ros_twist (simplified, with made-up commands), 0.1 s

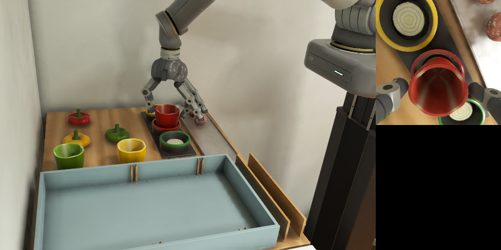R 538 -211 85, 0 0 -100, -87 50 0, 84, tips 0 -55 176, 30 115 165, 0 53 178, -30 115 165. Camera 835 862 596, -29 -84 -45, -95 29 7

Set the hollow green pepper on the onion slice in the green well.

twist: {linear: {x: 0.038, y: 0.024, z: 0.092}, angular: {x: -0.15, y: 0.07, z: 0.58}}
gripper: {position: 0.087}
thumb: {thumb_x: 0.000, thumb_y: 0.000, thumb_z: 0.000}
index: {index_x: 0.000, index_y: 0.010, index_z: -0.009}
middle: {middle_x: 0.000, middle_y: 0.000, middle_z: 0.000}
ring: {ring_x: 0.000, ring_y: 0.011, ring_z: -0.006}
